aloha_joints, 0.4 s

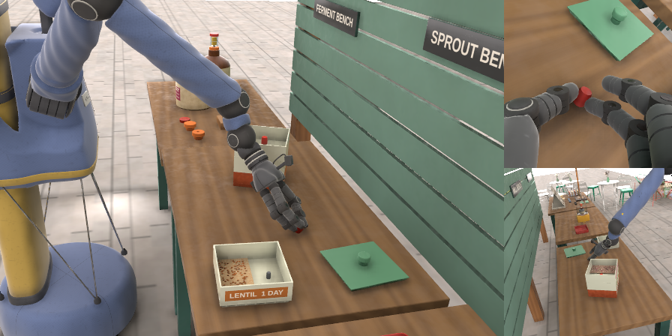R joints -20 134 -10 115 -45 -26 -106, 694 -778 33, 44 -60 -66, -63 -74 25, 18, tips 0 -24 180, 15 26 178, -15 7 175. Torso joints 444. Base. Camera 290 -1808 706, 23 87 -43, 97 -24 4
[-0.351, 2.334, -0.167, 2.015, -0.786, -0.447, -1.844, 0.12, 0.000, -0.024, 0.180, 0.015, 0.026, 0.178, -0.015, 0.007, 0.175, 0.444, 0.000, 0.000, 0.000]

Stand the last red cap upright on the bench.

[-0.357, 2.335, -0.164, 2.025, -0.790, -0.454, -1.833, 0.02, 0.000, -0.021, 0.179, 0.015, 0.026, 0.178, -0.015, 0.006, 0.176, 0.444, 0.000, 0.000, 0.000]
